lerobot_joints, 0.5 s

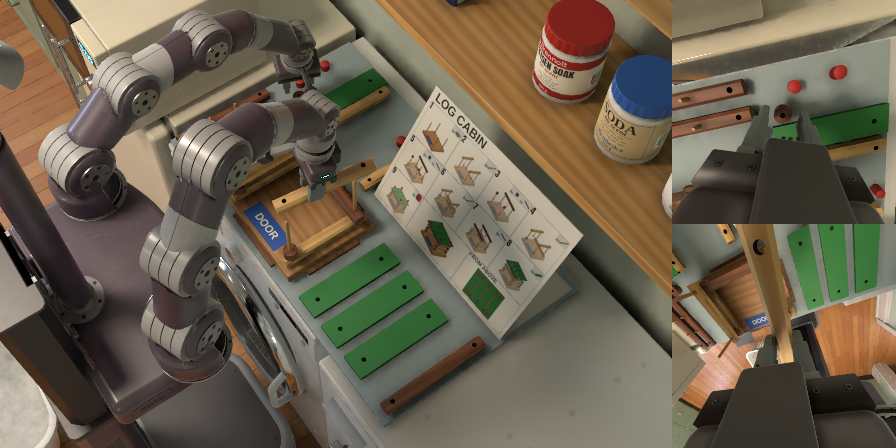R joints -20 13 14 104 6 51 27, 394 -49 291, -5 6 -100, -19 -98 -5, 25. L joints 9 57 25 53 -22 39 76, 591 326 72, 11 26 -96, 93 -38 0, 41. Torso joints 807. Base. Camera -53 -846 1694, 27 43 -86, 82 -57 -3
{"right_j1.pos": -20.0, "right_j2.pos": 12.8, "right_j3.pos": 13.6, "right_j4.pos": 103.7, "right_j5.pos": 5.6, "right_j6.pos": 51.5, "right_j7.pos": 27.1, "right_grip.pos": 27, "left_j1.pos": 8.9, "left_j2.pos": 57.4, "left_j3.pos": 24.6, "left_j4.pos": 52.7, "left_j5.pos": -22.2, "left_j6.pos": 38.9, "left_j7.pos": 75.6, "left_grip.pos": 44, "t1.pos": 807.0, "forward.pos": 0.0, "left.pos": 0.0, "turn_left.pos": 0.0}

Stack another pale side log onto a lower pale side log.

{"right_j1.pos": -23.2, "right_j2.pos": 24.6, "right_j3.pos": 15.8, "right_j4.pos": 96.9, "right_j5.pos": 4.7, "right_j6.pos": 51.7, "right_j7.pos": 19.7, "right_grip.pos": 0, "left_j1.pos": 8.9, "left_j2.pos": 57.0, "left_j3.pos": 25.0, "left_j4.pos": 53.1, "left_j5.pos": -22.5, "left_j6.pos": 38.2, "left_j7.pos": 75.9, "left_grip.pos": 44, "t1.pos": 807.1, "forward.pos": 0.1, "left.pos": 0.0, "turn_left.pos": 0.0}
